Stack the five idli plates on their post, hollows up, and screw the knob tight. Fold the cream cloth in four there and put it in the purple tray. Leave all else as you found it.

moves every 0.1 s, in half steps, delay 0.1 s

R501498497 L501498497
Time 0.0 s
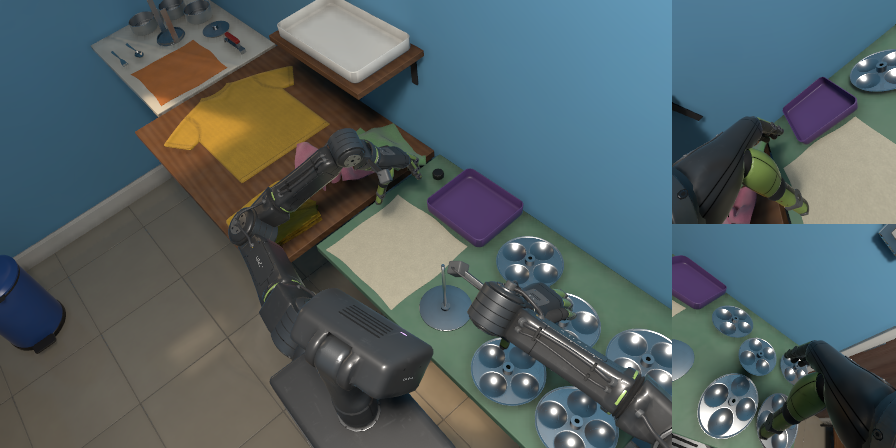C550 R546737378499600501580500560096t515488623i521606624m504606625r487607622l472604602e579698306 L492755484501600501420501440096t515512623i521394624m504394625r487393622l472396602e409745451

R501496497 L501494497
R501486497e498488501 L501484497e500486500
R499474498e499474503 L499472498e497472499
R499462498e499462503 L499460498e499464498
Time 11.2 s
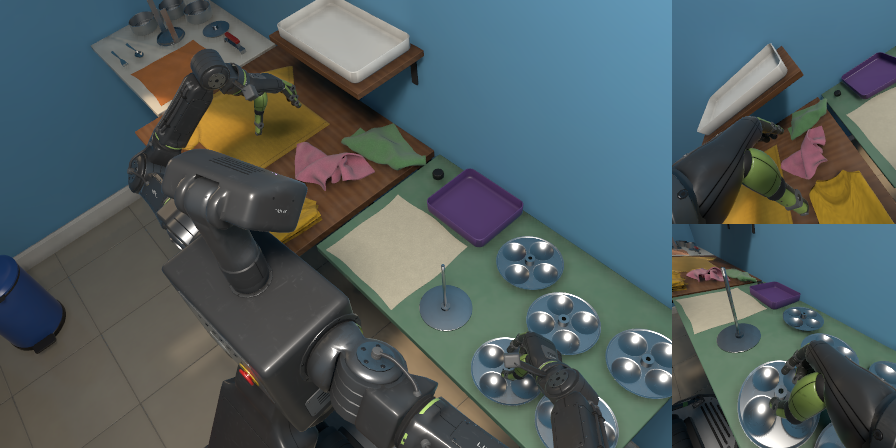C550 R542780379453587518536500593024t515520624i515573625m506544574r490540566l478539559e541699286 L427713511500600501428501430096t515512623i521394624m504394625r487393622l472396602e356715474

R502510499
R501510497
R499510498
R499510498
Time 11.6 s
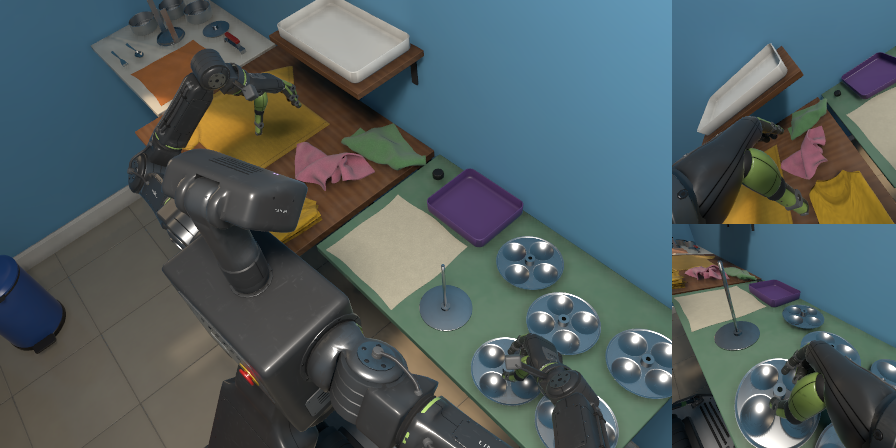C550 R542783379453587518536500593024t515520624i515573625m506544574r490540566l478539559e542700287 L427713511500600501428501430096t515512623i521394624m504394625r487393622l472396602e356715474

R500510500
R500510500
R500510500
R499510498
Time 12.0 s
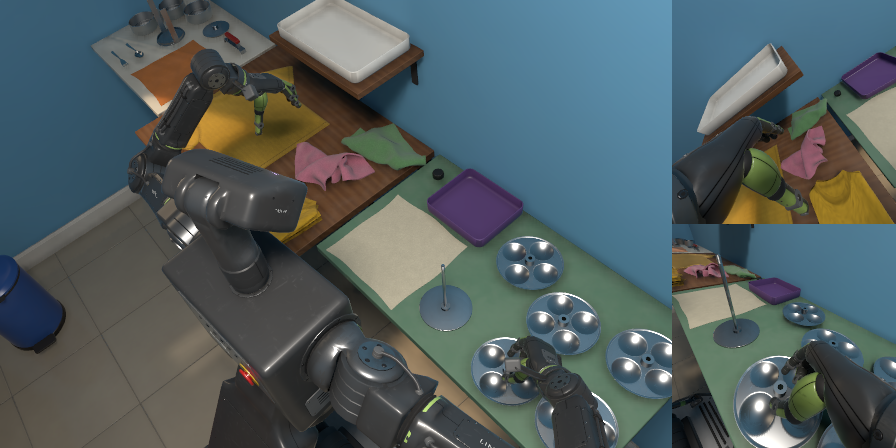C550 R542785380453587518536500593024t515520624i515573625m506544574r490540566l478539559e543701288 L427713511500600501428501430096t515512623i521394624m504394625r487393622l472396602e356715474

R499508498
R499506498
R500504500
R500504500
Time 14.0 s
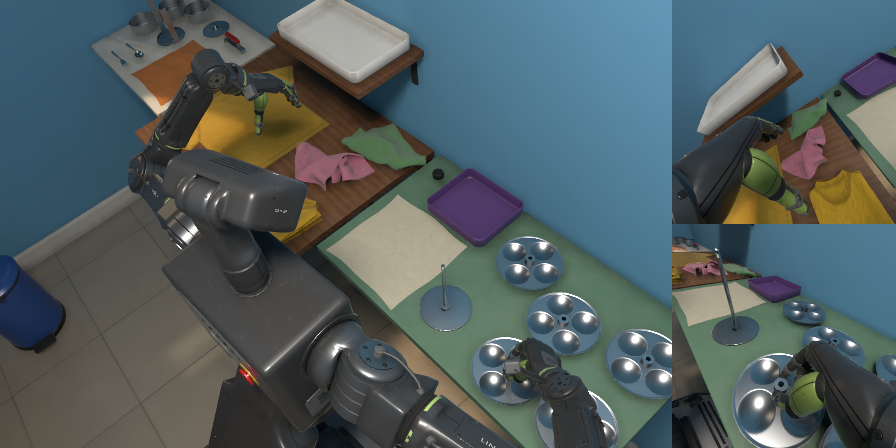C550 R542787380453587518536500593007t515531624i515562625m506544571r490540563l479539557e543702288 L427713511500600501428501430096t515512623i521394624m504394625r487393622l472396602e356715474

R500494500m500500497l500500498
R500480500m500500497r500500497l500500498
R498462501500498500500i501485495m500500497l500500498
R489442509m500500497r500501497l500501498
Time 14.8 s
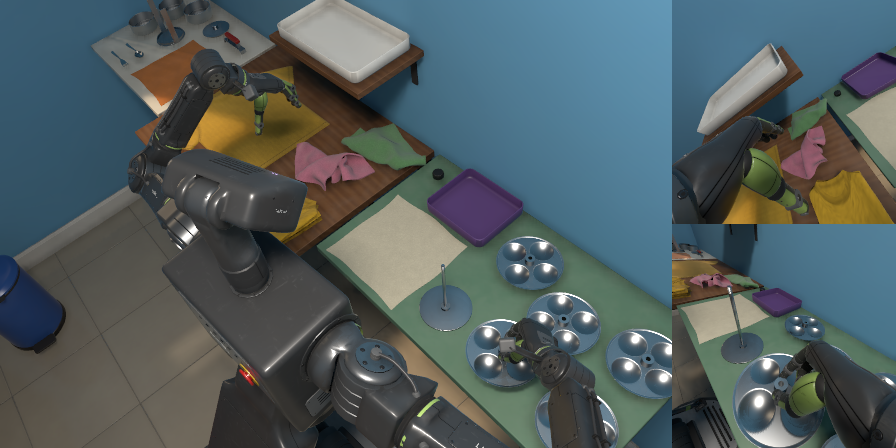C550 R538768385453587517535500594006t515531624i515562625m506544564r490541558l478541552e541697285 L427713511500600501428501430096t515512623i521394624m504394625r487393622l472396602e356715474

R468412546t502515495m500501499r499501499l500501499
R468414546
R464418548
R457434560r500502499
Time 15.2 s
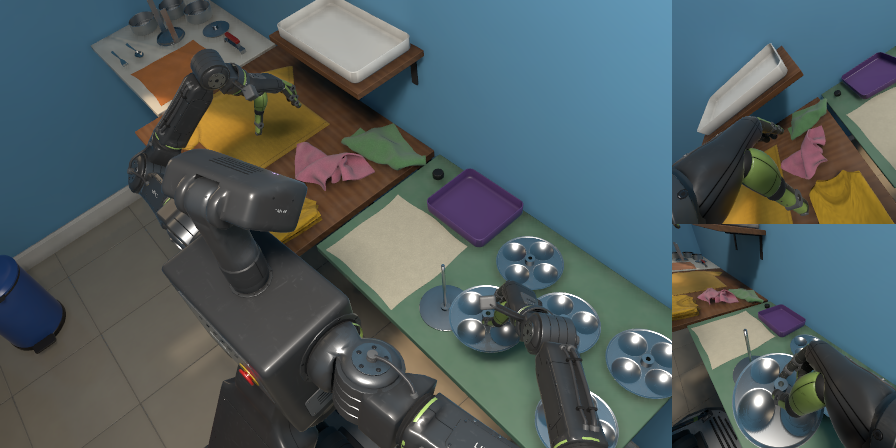C550 R531749396453587518535500594007t515532624i515562625m506545563r490542556l478542551e544697290 L427713511500600501428501430096t515512623i521394624m504394625r487393622l472396602e356715474

R450452571e546502573
R445474577
R447490578
R453498565
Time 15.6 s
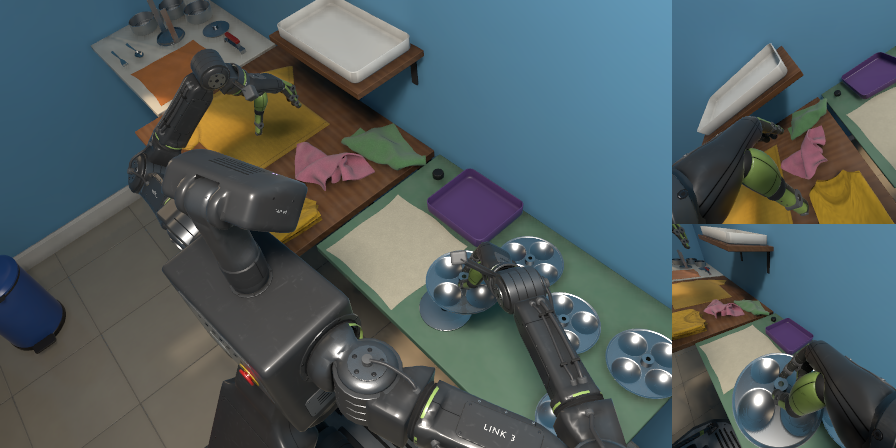C550 R520740412453586517535500594007t515532624i515562625m506545563r490543556l478542551e554699308 L427713511500600501428501430096t515512623i521394624m504394625r487393622l472396602e356715474

R465498546
R482498521
R495498503
hold
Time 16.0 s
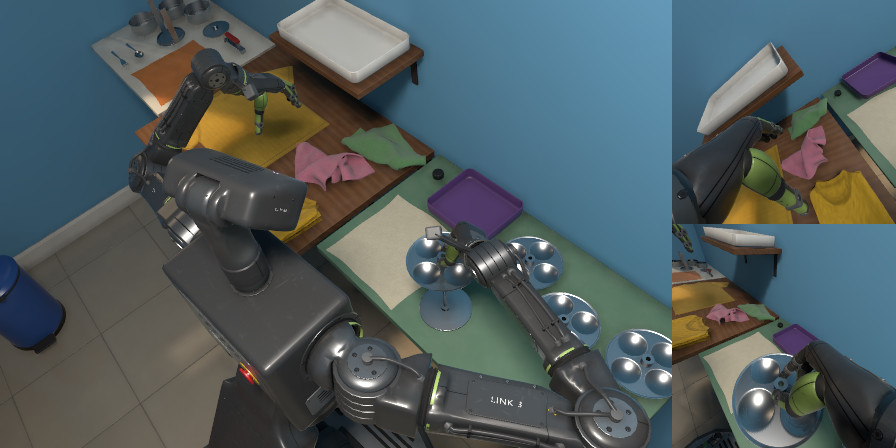C550 R514740421453586517535500594007t515532624i515562625m506545563r490543556l478542551e557700317 L427714512500600500428501430096t515512623i521394624m504394625r487393622l472396602e356715474

hold
hold
hold
R501498497
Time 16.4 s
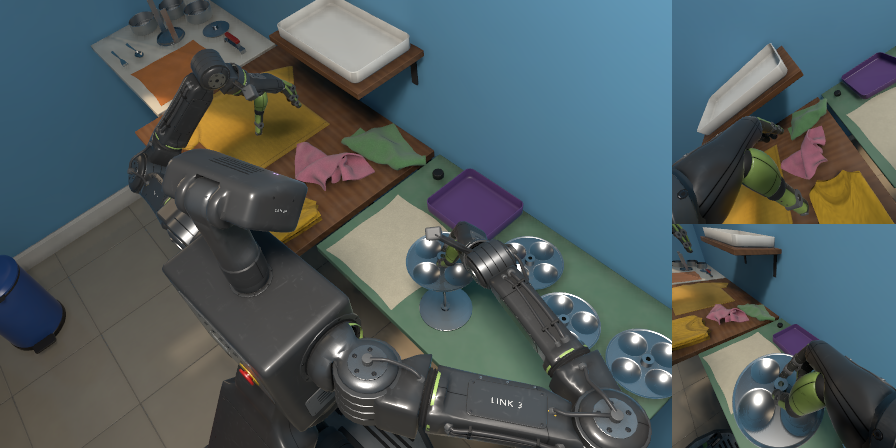C550 R514740421453586518535500594007t515532624i515562625m506545563r490543556l478542551e557700317 L427713512500600500428501430096t515512623i521394624m504394625r487393622l472396602e356715474

hold
hold
R500498496
hold
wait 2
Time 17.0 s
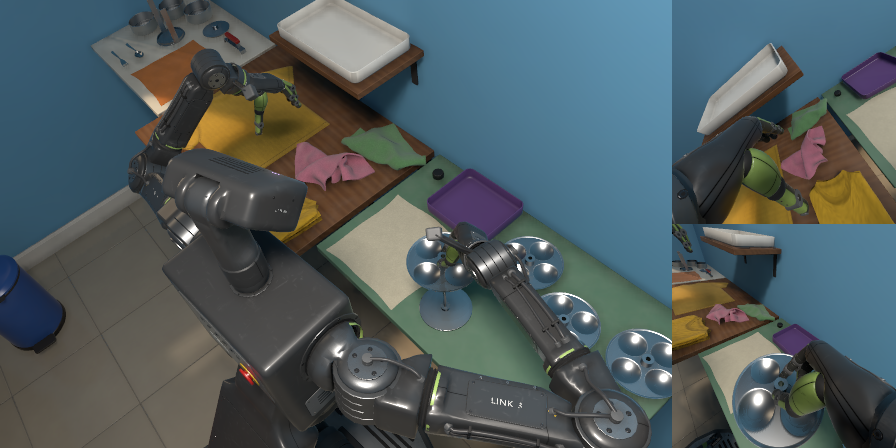C550 R514741421453586518535500594007t515532624i515562625m506545563r490543556l478542551e557700317 L427713512500600500428501430096t515512623i521394624m504394625r487393622l472396602e356715474

R500500500
R500504500
R499506498
R501506497
R501508497
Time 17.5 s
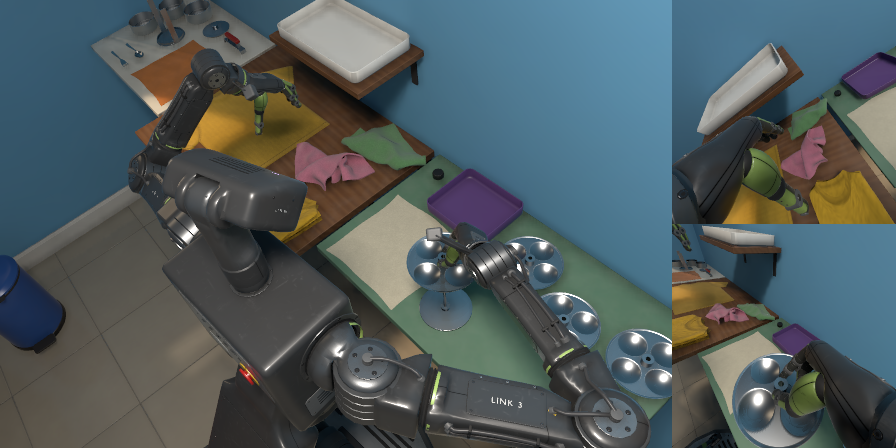C550 R514742421453586518535500594007t515532624i515562625m506545563r490543556l478542551e557701317 L427713512500600500428501430096t515512623i521394624m504394625r487393622l472396602e356715474

R498508497
R498508497
R501508497
R501508497
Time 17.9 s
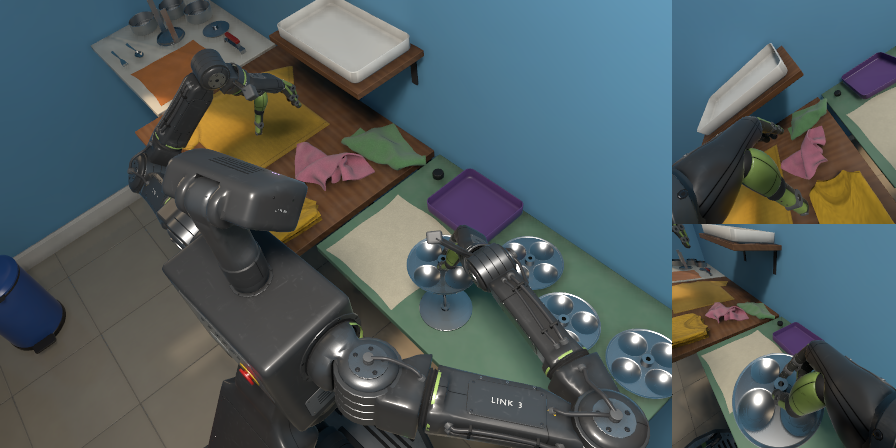C550 R514744421453586518535500594007t515532624i515562625m506545563r490543556l478542551e557702317 L427713512500600500428501430096t515512623i521394624m504394625r487393622l472396602e356715474

hold
R499500498
hold
hold
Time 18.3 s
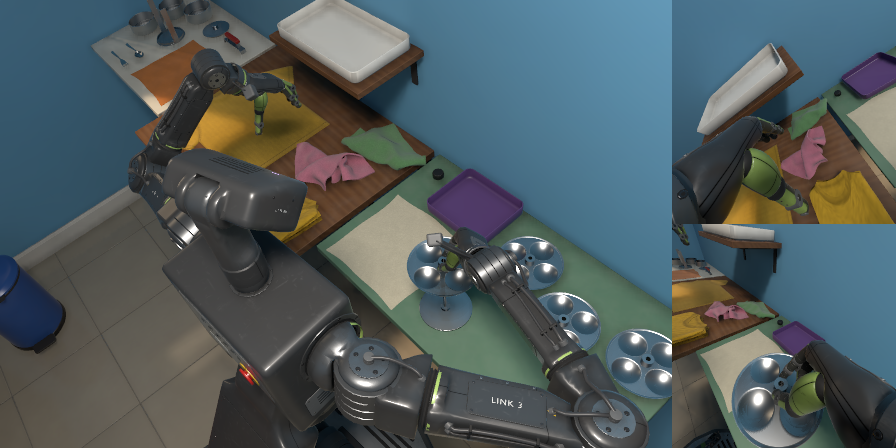C550 R514745421453586518535500594007t515532624i515562625m506545563r490543556l478542551e557703317 L427713512500600500428501430096t515512623i521394624m504394625r487393622l472396602e356715474

hold
R500520496
R500542496
R501562497
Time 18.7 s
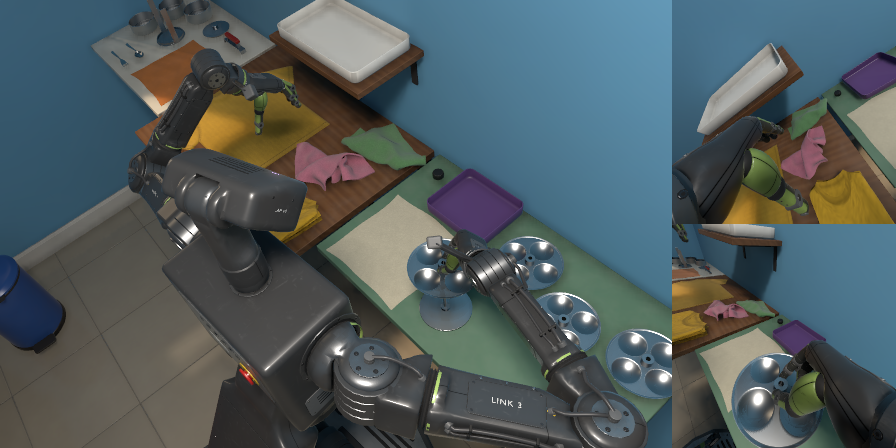C550 R514750421453586518535500594007t516532624i515562625m506545563r490543556l478542551e556705317 L427713512500600501428501430096t515512623i521394624m504394625r487393622l472396602e356715474

R501574497e496528505
R501580497e495528508
R501580497
R501580497
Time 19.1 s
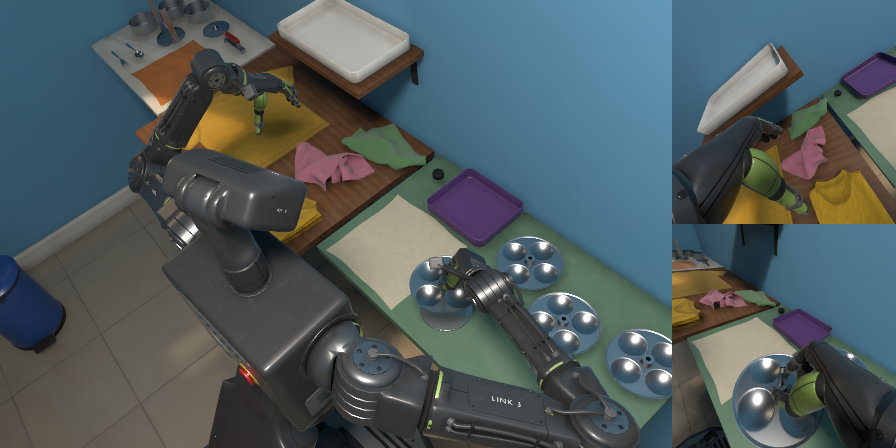C550 R514768421453586517535500594007t516531624i515562625m506545563r490543556l478542551e555712318 L427713512500600501428501430096t515512623i521394624m504394625r487393622l472396602e356715474

R501576497
R501562497
R501544497t500511497i502488496
R501522497t500504499i501496499
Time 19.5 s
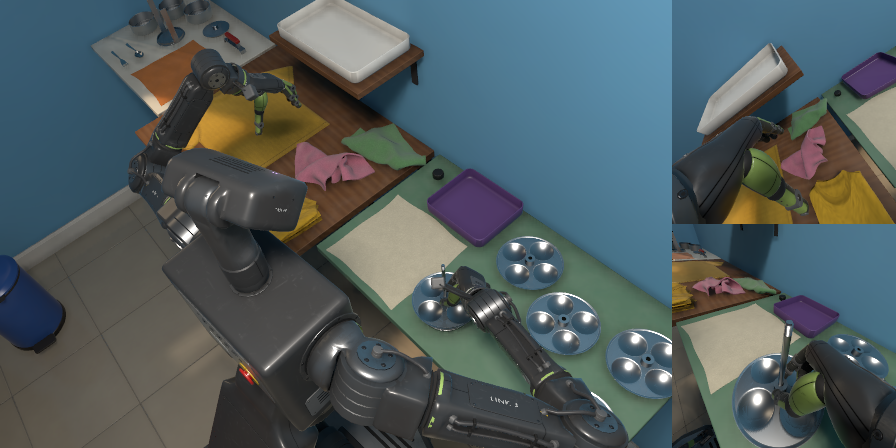C550 R514782421453586517534500594007t516531624i515562625m506545563r490543556l478542551e553719320 L427714512500600500428501430096t515512623i521394624m504394625r487393622l472396602e356715474

R502506499t500499500i500501500
Rt500497500i500503500
R499498498t500496500i499505500
Rt500490500i500511500m500499505r500498503l500498504
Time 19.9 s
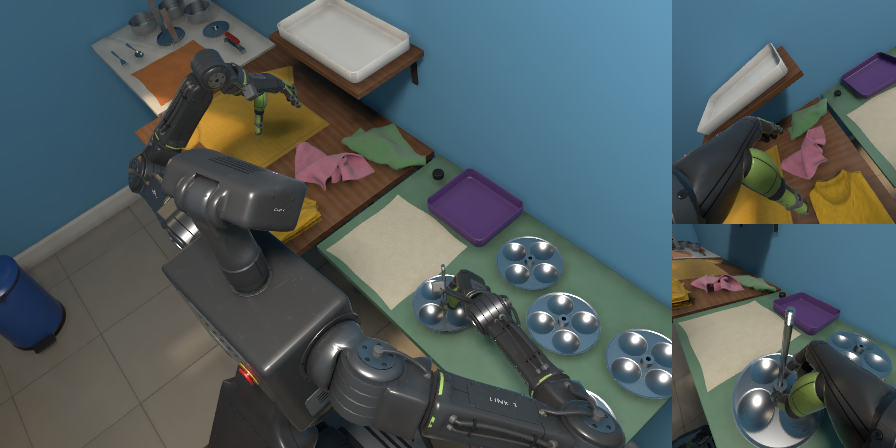C550 R514783421453586518535500594012t516528624i515565625m506545563r490543556l478542551e553720320 L427713512500600501428501430096t515512623i521394624m504394625r487393622l472396602e356715474

Ri500509500m500499504r500499503l500499503
Rt500494500m500499508r500498506l501498506
Rm500499507r500499503l501500503
Rm500500506l500500503
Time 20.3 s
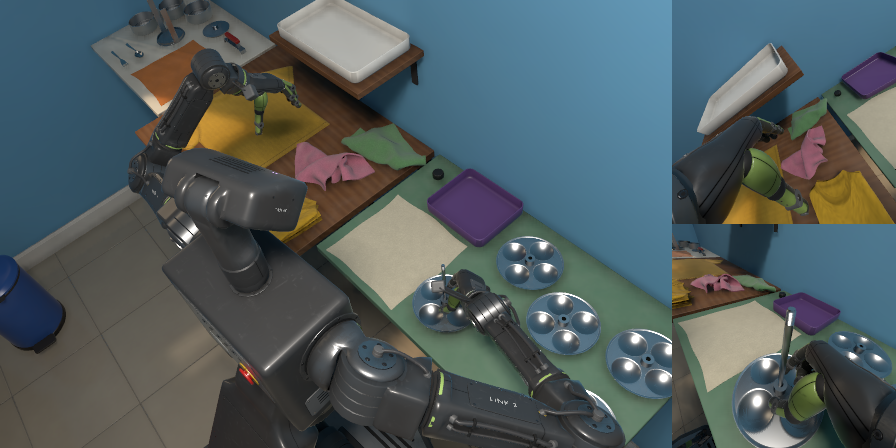C550 R514783421453586517535500594024t516520624i515574625m506543571r490541561l478540556e553720320 L427713512500600501428501430096t515512623i521394624m504394625r487393622l472396602e356715474

Rr500500502l500500502
Rm500500502
Rm500500501r500500502
Rr500500502l501500501
Rr500500502
R506486494r500500502
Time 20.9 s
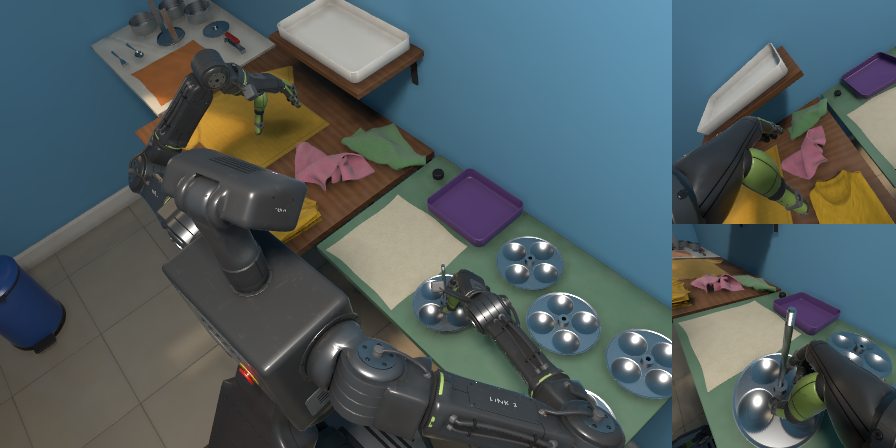C550 R514783421453586517535500594024t515519624i515574625m506543574r490541564l479540559e553720320 L427713512500600501428501430096t515512623i521394624m504394625r487393622l472396602e356715474

R517464489l500499501
R534448490r500499501
R550442497
R565456513
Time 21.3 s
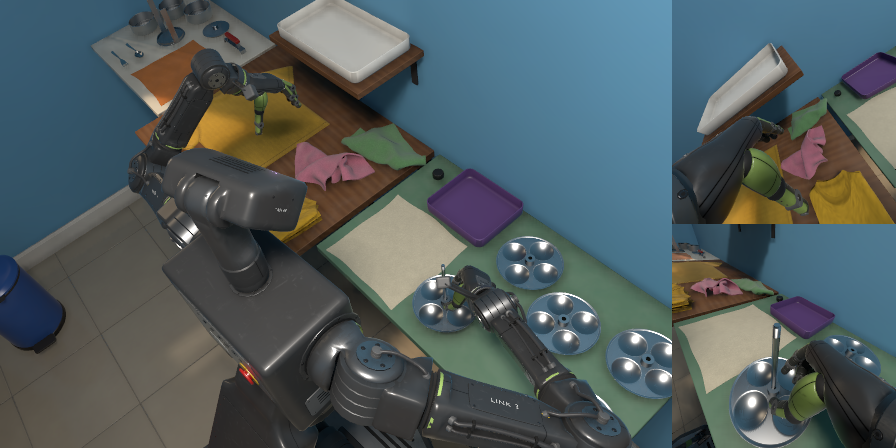C550 R520775420453586518535500594024t515519624i515574625m506543574r490540566l479539560e555712317 L427713512500600501428501430096t515512623i521394624m504394625r487393622l472396602e356715474

R581480534e514466529
R587498549
R592502556
R591506554
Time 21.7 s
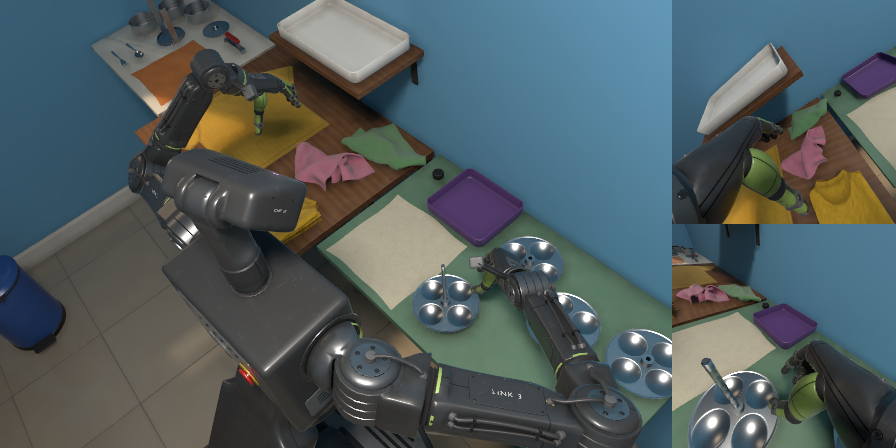C550 R537772428453586517535500594024t516519624i515574625m506543574r490540566l478539560e557708325 L427713512500600501428501430096t515512623i521394624m504394625r487393622l472396602e356715474

R591506551
R589510551
R586514550
R568526540
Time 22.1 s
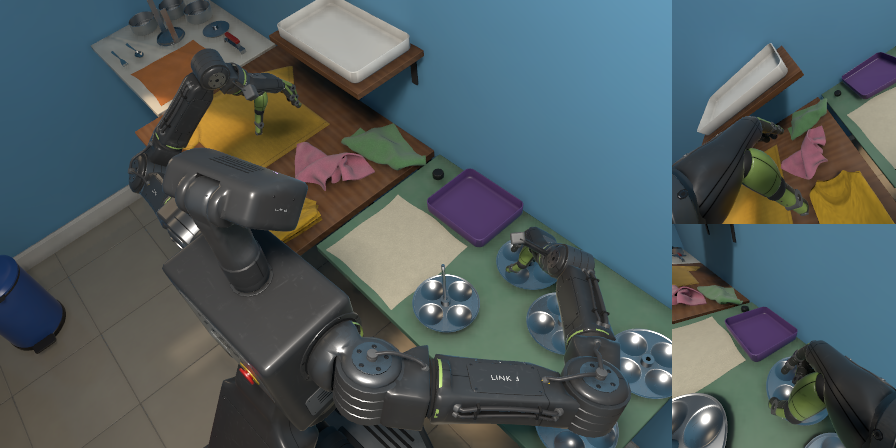C550 R557774440452586517535500594024t516519624i515574625m506543574r490540566l478539560e556715339 L427713511500600501428501430096t515512623i521394624m504394625r487393622l472396602e356715474

R539540520
R515538505
R504518500
hold
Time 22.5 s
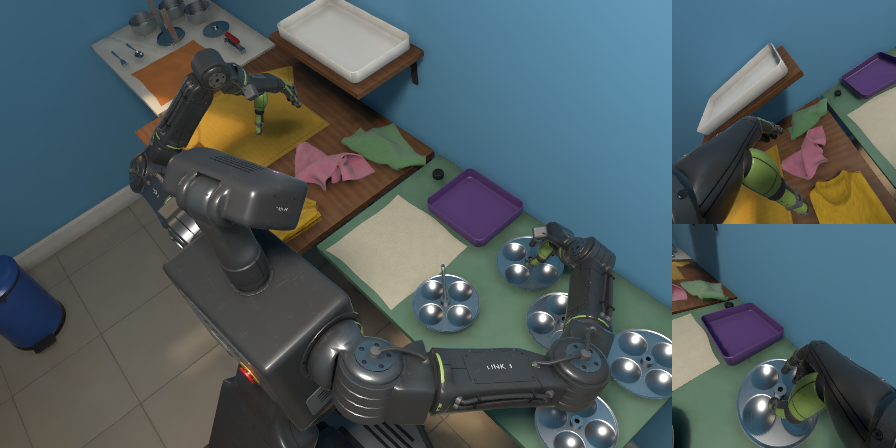C550 R565781445452586517535501594024t516519624i515574625m506543574r490540566l478539560e554720345 L427713512500600501428501430096t515512623i521394624m504394625r487393622l472396602e356716474

hold
hold
hold
hold
R501498497
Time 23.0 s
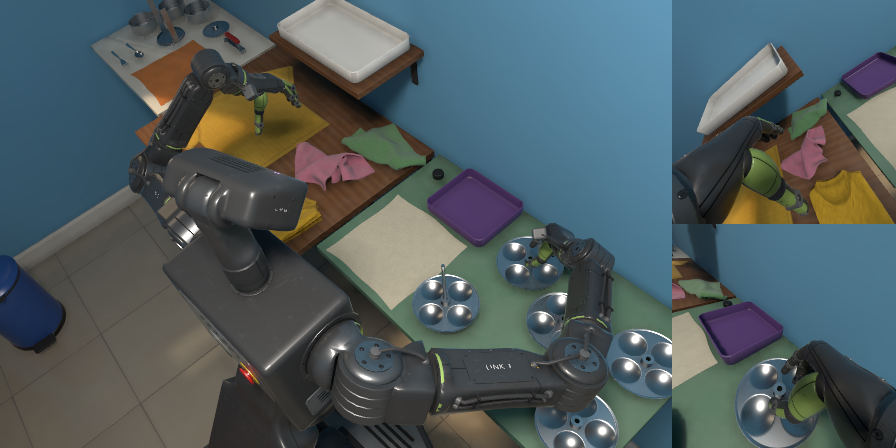C550 R565781445453586517535500594024t516519624i515574625m506543574r490540566l478539560e554720345 L427713512500600501428501430096t515512623i521394624m504394625r487393622l472396602e356715474

hold
R501496497
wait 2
R500508500
R501518502
R498522501
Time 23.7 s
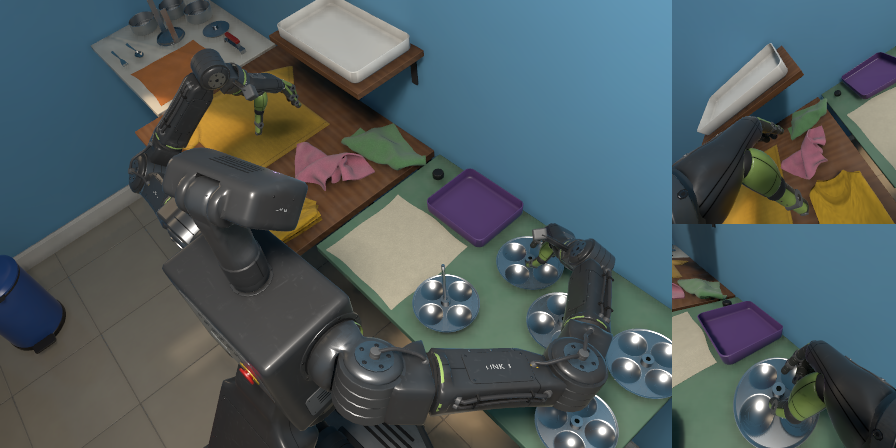C550 R565783445453587517535500594024t516519624i515574625m506543574r490540566l478539560e554721346 L427713512500600501428501430096t515512623i521394624m504394625r487393622l472396602e356715474

R497518499t500506500i500495500
R501512497t500512500i500489500e499502506
R501506497i500489500
Rt499511500i500489500
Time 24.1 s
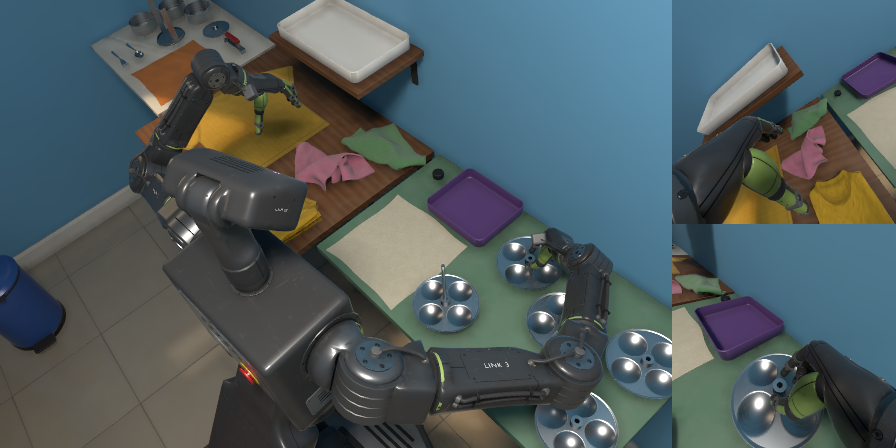C550 R565787445453587517535500594011t516528624i515565625m506543574r490540566l478539560e553722347 L427713512500600501428501430096t515512623i521394624m504394625r487393622l472396602e356715474

Rt499501499i500499499
Rt500505498i501495498m500500497r500501498l501501498
Rt501510496i502490496r500500497
Rt501512496i502489496m500500497r500500497l501500497
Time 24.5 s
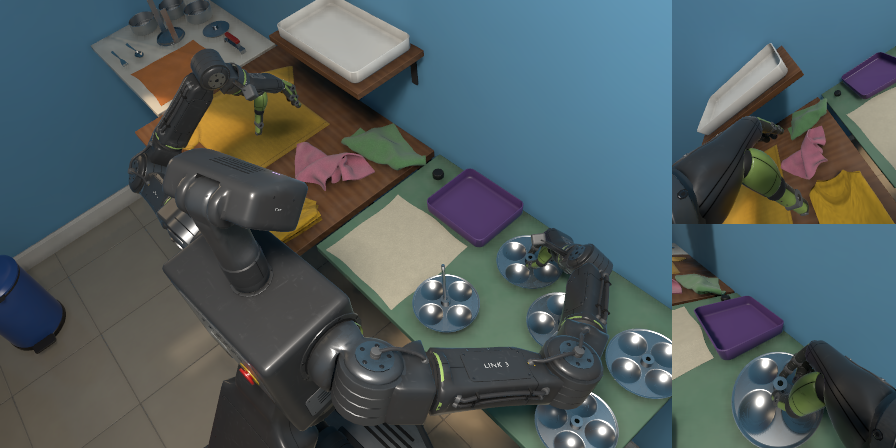C550 R565787445453587517535500594007t516531624i516563625m506544572r490541564l479539558e553722347 L427713512500600500428501430096t515512623i521394624m504394625r487393622l472396602e356715474

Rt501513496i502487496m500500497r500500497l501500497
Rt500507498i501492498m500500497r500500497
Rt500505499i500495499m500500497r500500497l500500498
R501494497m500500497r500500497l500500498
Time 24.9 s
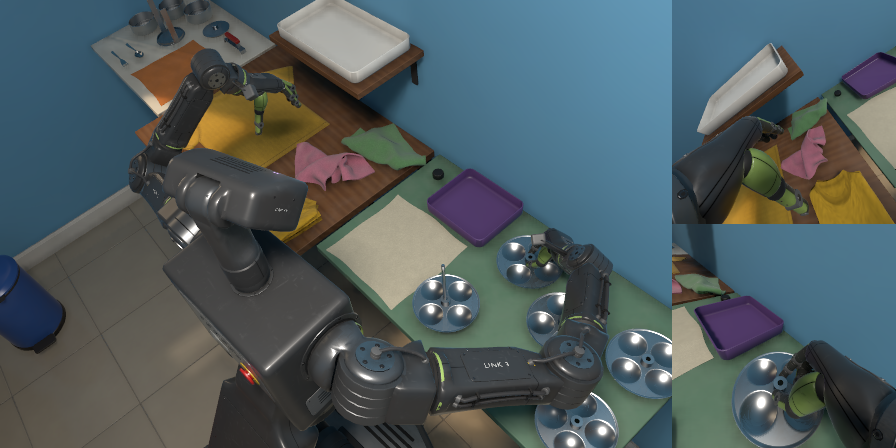C550 R565787445453587517535500594007t515531623i516563625m507544569r490540561l479539555e553722347 L427713512500600501428501430096t515512623i521394624m504394625r487393622l472396602e356715474

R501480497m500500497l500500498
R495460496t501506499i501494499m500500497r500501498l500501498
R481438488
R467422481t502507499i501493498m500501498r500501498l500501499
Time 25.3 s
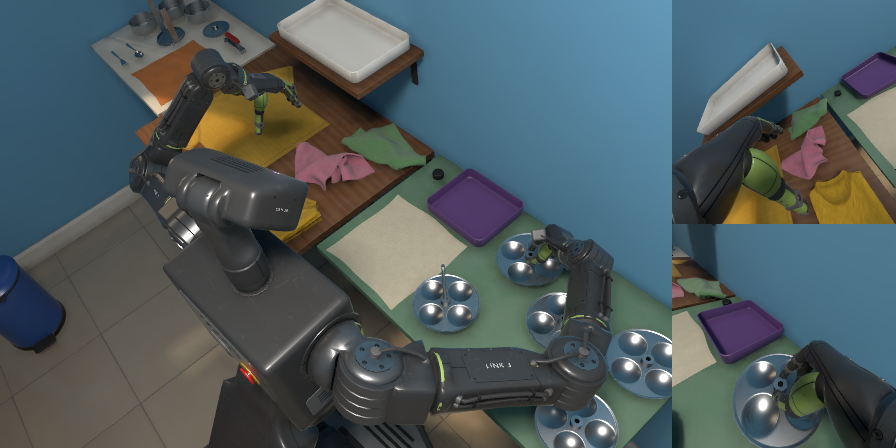C550 R563779445453587518535500594007t515531624i516563625m507544565r490541558l479540553e555718343 L427714512500600500428501430096t515512623i521394624m504394625r487393622l472396602e356715474

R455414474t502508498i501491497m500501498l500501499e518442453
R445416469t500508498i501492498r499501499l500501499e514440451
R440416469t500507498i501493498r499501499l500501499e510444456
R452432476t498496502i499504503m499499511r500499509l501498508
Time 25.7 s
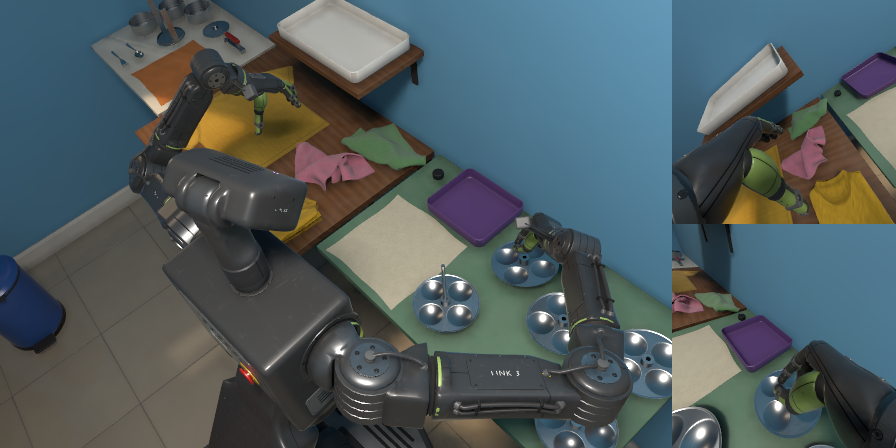C550 R552761439454587518535499594000t516540622i517553623m507545563r490542557l478541552e558705333 L427713511500600500428501430096t515512623i521394624m504394625r487393622l472396602e356715474

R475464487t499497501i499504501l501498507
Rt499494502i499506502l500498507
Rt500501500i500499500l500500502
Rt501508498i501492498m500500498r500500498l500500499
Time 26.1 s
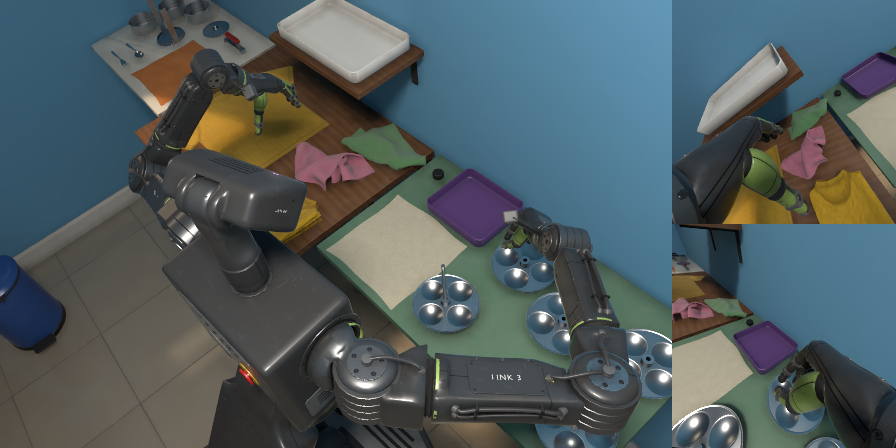C550 R549756438453587518535500594000t515536624i516558625m506544574r490540566l479539559e559703331 L427714512500600500428501430096t515512623i521394624m504394625r487393622l472396602e356715474

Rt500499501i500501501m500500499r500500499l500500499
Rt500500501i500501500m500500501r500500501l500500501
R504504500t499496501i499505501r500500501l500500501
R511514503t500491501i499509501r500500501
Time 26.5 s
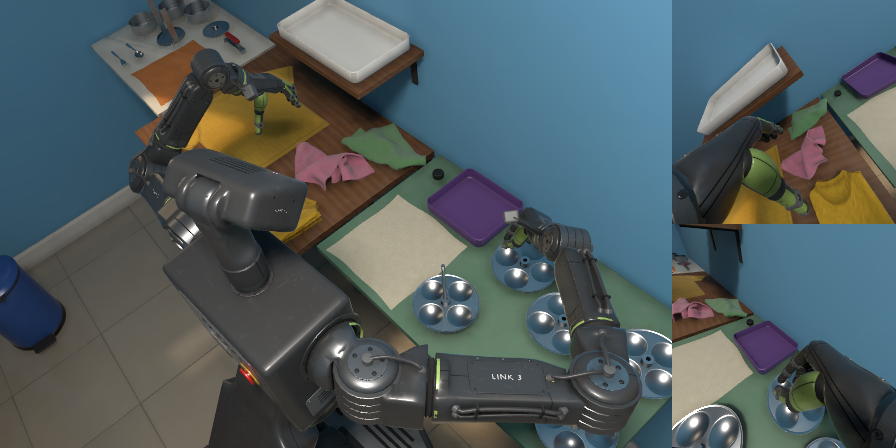C550 R550757438453587518535500594000t515537624i516557625m506544574r490540566l479539560e559703331 L427713511500600501428501430096t515512623i521394624m504394625r487393622l472396602e356715474

R519526507t500484500i499516501
R526534512t500484500i499515500
R532540513
R535544514
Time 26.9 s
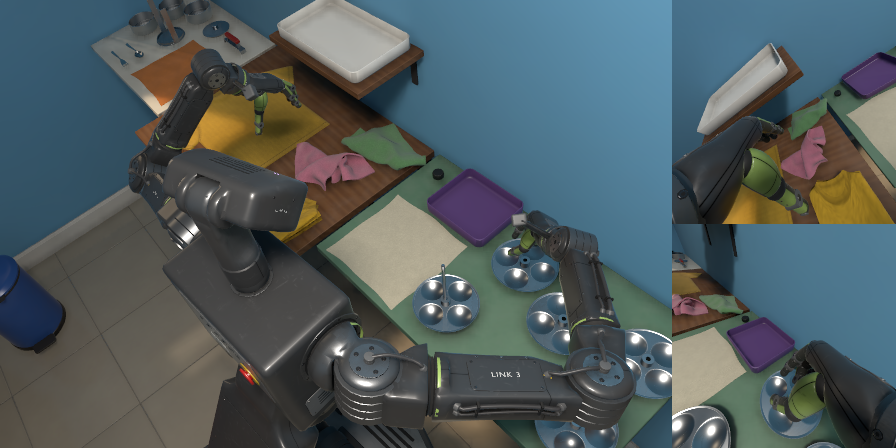C550 R555764441453586517535500594022t515521624i515573625m506544575r490540566l478539559e558708335 L427713512500600501428501430096t515512623i521394624m504394625r487393622l472396602e356715474

R532544513i500501500
R526546512
R520544509
R514542503
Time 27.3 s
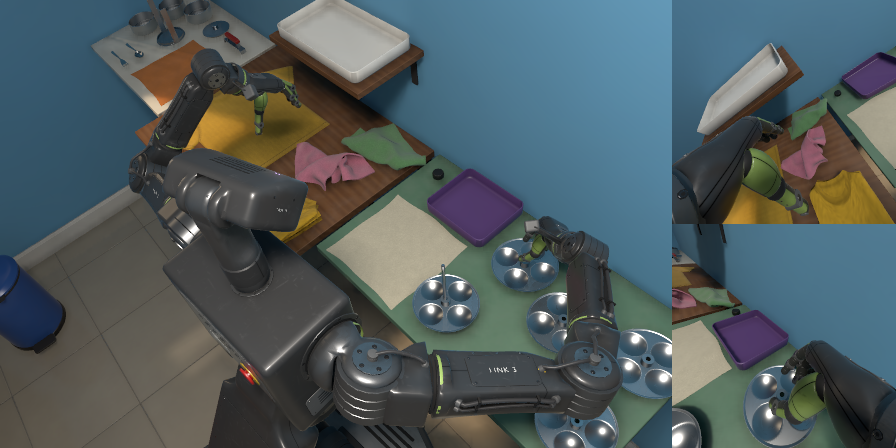C550 R561775444453586517535500594024t515520624i515574625m506544575r490540566l478539559e556715341 L427713512500600501428501430096t515512623i521394624m504394625r487393622l472396602e356715474

R507534500
R503528501
R502514499
R501504497
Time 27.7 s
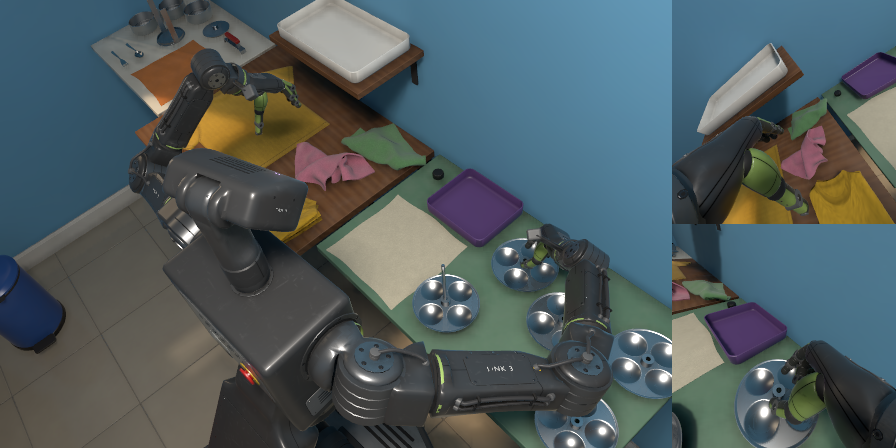C550 R562781444453586517535500594024t515519624i515574625m506544575r490540566l478539559e555719343 L427713512500600501428501430096t515512623i521394624m504394625r487393622l472396602e356715474

hold
hold
hold
R498508497
R498518497t500506500i500495500e498502504
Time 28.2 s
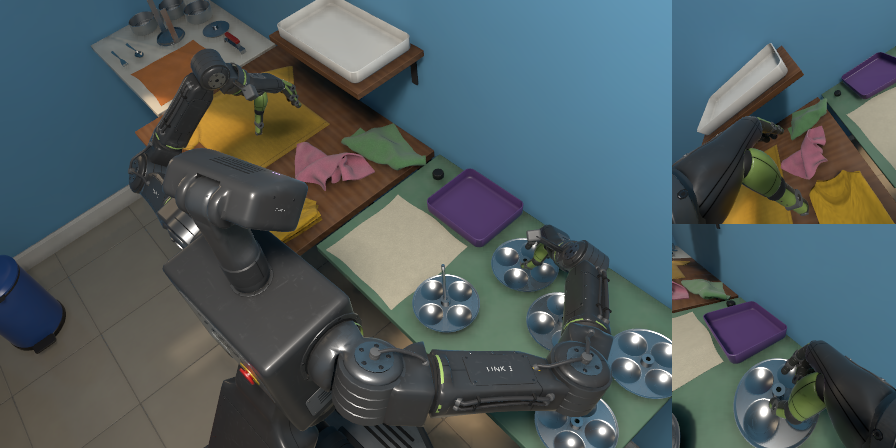C550 R562782444453587517535500594024t515519624i515574625m506544575r490540566l478539559e555720343 L427713512500600500428501430096t515512623i521394624m504394625r487393622l472396602e356715474

R499520498t500512500i500489500e496504505
R500516500i500489500
R499514498t500510500i500489500
R499508498t500501499i500499499m500500499
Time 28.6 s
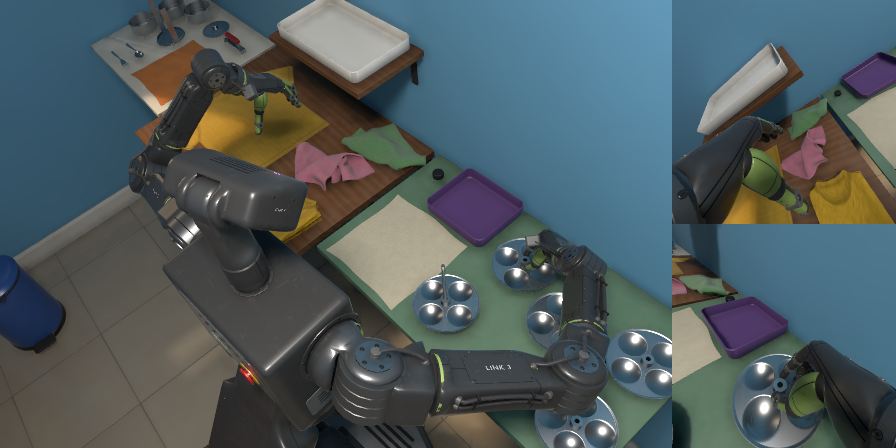C550 R562786444453586517535500594008t515530624i515563626m506543574r490540566l478539559e554721344 L427713512500600501428501430096t515512623i521394624m504394625r487393622l472396602e356715474

Rt501505498i501495498m500500498r500500498l500500498
Rt501512496i502489496m500500497r500500497l501500497
Rt501511497i502489497m500500497
Rt501512497i502488497m500500497r500500497l501501497
Rt501513496i502488496m500500497r500500497
